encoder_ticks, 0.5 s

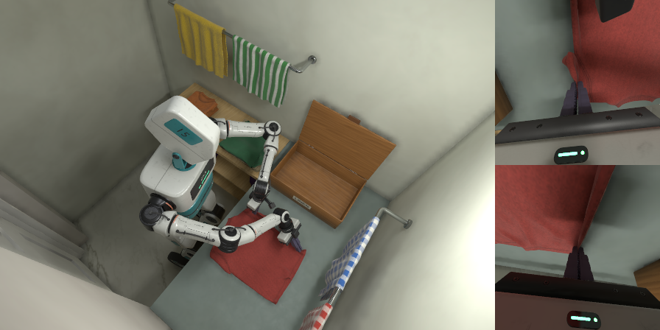R joints 87 -5 -118 57 -115 62 -89, 655 -7 824, 55 -16 -82, 24 97 -3, 2. L joints 81 33 -98 113 79 -78 67, 378 88 827, -1 -6 -100, -24 -97 6, 5. Torso joints 354. Base. Camera 509 -501 2303, -16 49 -86, 92 39 5
3043,1986,705,2693,737,2755,1032,2,2969,2423,938,3332,2951,1156,2815,5,354,0,0,2048

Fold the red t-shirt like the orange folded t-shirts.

3083,2071,718,2813,719,2733,1089,0,3014,2328,952,3317,2984,1068,2888,6,354,0,0,2048
